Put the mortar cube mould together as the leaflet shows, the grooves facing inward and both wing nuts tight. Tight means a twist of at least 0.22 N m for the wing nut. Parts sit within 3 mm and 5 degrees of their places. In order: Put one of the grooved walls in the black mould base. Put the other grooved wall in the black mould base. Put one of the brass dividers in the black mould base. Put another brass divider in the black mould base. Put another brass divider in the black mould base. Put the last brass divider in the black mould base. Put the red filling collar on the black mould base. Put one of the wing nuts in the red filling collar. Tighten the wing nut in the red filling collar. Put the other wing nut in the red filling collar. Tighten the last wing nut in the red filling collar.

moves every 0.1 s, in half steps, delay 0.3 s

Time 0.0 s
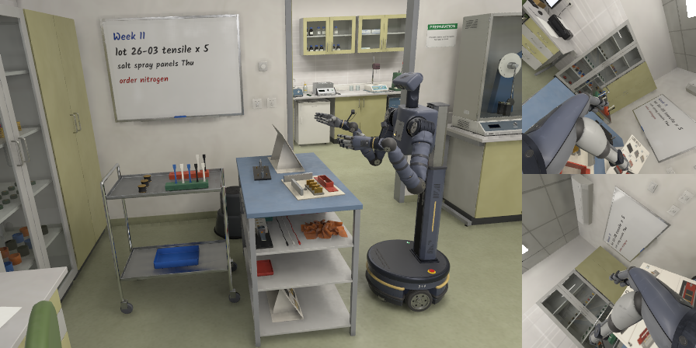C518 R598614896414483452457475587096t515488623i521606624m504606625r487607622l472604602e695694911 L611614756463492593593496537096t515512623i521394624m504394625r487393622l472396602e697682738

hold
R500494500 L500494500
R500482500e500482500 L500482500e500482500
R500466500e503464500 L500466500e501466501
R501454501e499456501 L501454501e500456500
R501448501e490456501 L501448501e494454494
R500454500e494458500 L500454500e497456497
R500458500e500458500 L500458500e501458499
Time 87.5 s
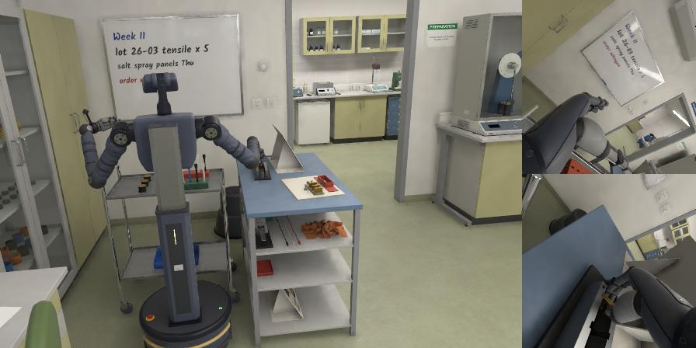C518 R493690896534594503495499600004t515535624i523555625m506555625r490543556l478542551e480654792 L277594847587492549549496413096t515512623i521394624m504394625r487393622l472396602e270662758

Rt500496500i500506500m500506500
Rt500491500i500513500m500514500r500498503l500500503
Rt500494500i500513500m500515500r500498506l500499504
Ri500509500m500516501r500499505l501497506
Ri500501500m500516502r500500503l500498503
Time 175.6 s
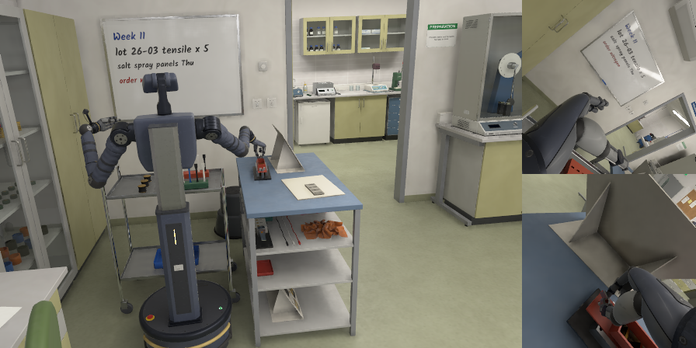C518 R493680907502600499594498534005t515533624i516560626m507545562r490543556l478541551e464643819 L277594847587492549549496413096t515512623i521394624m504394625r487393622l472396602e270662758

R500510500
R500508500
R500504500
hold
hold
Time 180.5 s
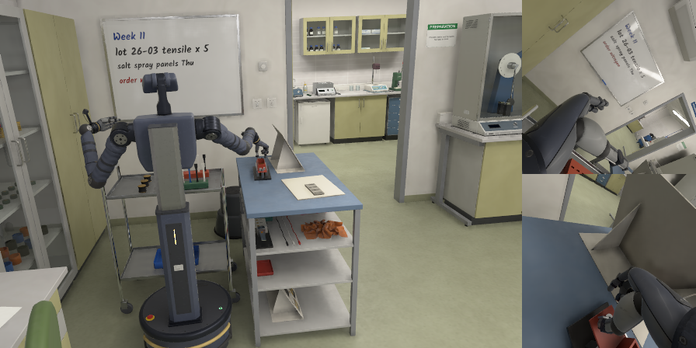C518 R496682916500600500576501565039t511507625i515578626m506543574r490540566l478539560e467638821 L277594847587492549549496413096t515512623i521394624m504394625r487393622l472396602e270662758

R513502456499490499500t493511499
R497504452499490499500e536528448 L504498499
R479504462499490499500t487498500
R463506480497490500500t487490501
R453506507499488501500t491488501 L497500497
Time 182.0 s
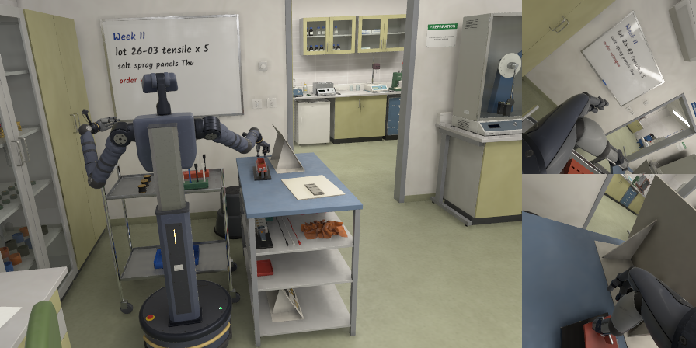C518 R498682918500600500556500583037t522508625i515578626m506543574r490540566l478539560e471638818 L276595847587492549549495413096t515512623i521394624m504394625r487393622l472396602e270662758

R479506462497490500500t487494501
R465506481499490499500t485484502
R455506503497490500500t487476503 L496500496
R457504522499488501500t494475502 L493502496
R472504539500488500500t502479501
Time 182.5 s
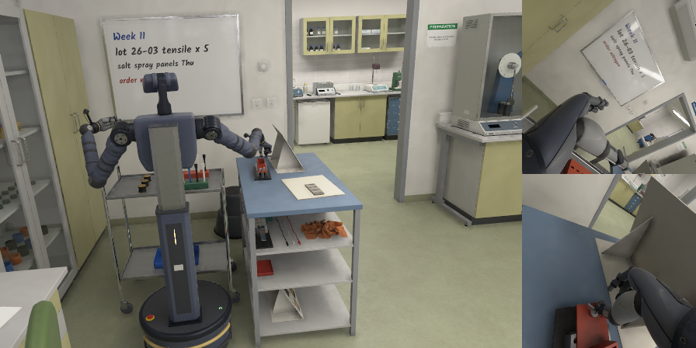C518 R498682910501600501550499586008t516537621i515578626m506543574r490540566l478539560e477644808 L278594848587493549549496413096t515512623i521394624m504394625r487393622l472396602e270662759

R496502544500490500500t507488500 L496502501
R517502537501490501500t510497501
R534500520503492500500t511505501
R544500502501492499500t506511501
R544500482501492499500t501515500 L504500504
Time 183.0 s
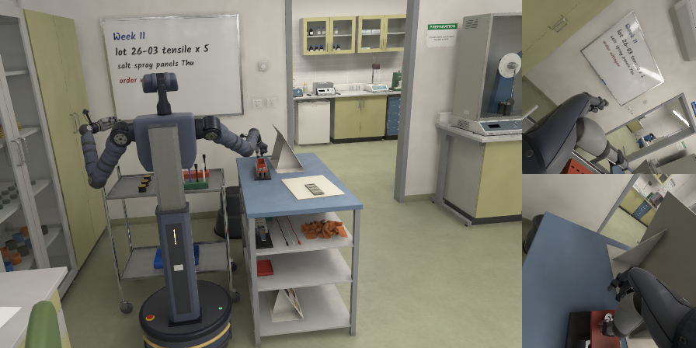C518 R492683917500600499541501591044t507501623i515578626m506543574r490540566l478539560e471639817 L276594847587492549549495413096t515512623i521394624m504394625r487393622l472396602e270662758

R536502465501490499500t495518500
R520502455499490499500t490515500 L507496501
R504502453497490497500t486510500
R490502465497490497500t482502501 L508496497
R480504483499488499500t480494501
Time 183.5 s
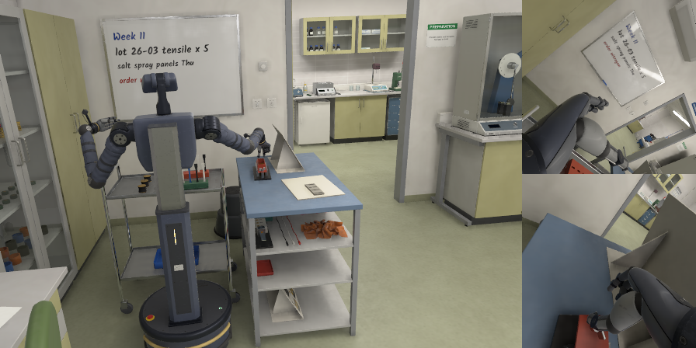C518 R497683915499600501533499594030t533515623i515578626m506543574r490540566l478539560e476640812 L276595847587492549549495413096t515512623i521394624m504394625r487393622l472396602e270662758

R482504493499490499500t481487502
R493504496t478485501
R504502493t480486500 L500500497
R510500487t486493499
R504500484t503498501 L499500499
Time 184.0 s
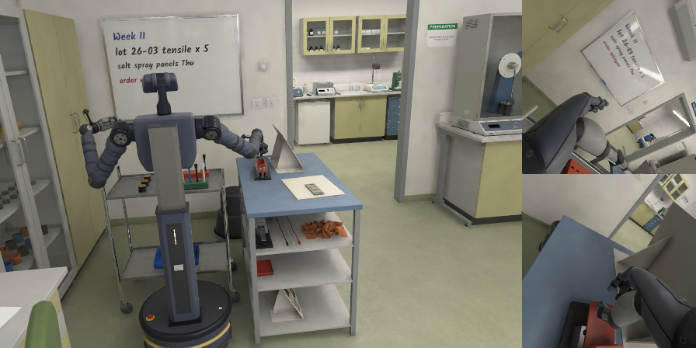C518 R492683911500600500527499596023t518523623i515578626m506543574r490540566l478539560e477643808 L277594847587492549549496413096t515512623i521394624m504394625r487393622l472396602e270662759

R499500484t511502502 L496500499
R496500490t512503501
R497500494
Rt503501500
hold
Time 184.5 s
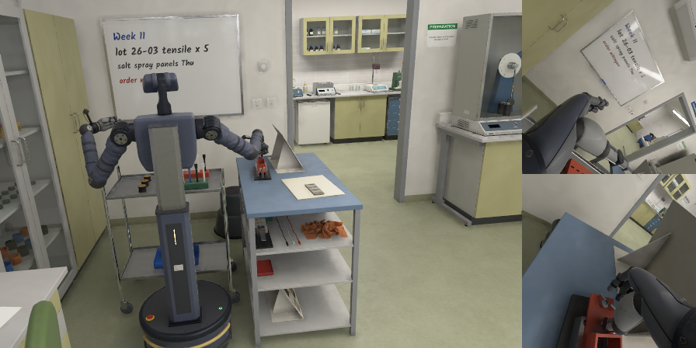C518 R493683908501600500526499596031t510515624i515578626m506543574r490540566l478539560e479645805 L277594847587492549549495413096t515512623i521394624m504394625r487393622l472396602e270662758

R501500499 L503498500
hold
R501500499 L500500500
hold
hold
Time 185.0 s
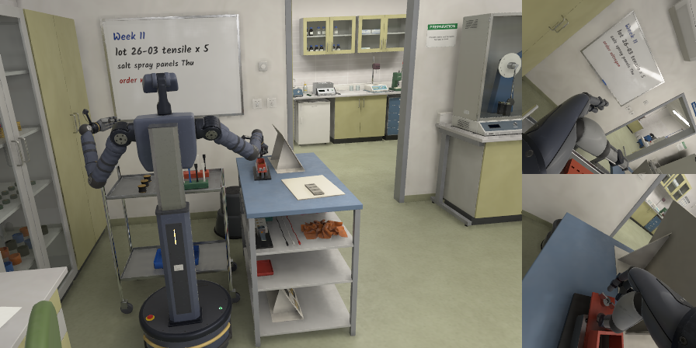C518 R493683907501600500526500597029t515516624i515578626m506543574r490540566l478539560e479645805 L277594847587492549549496413096t515512623i521394624m504394625r487393622l472396602e270662758

hold
R501502501
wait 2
R499498510
R497496520500500503500
R486496528
R480498531
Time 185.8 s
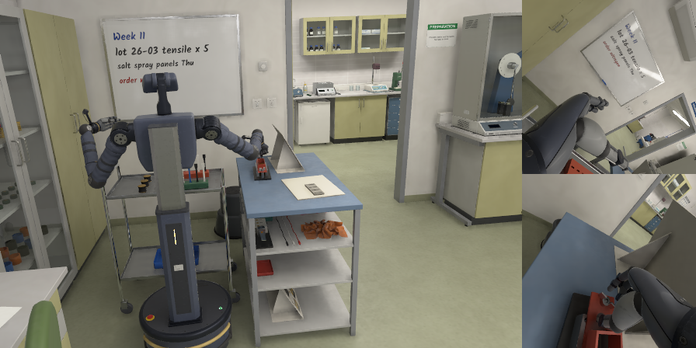C518 R493683908501600500526500597030t515516625i515578626m506543574r490540566l478539560e479644806 L277594847587492549549496413096t515512623i521394624m504394625r487393622l472396602e270662758

R490498535
R505498537
R523498528
R535500519t500504500
R541500502t499506500
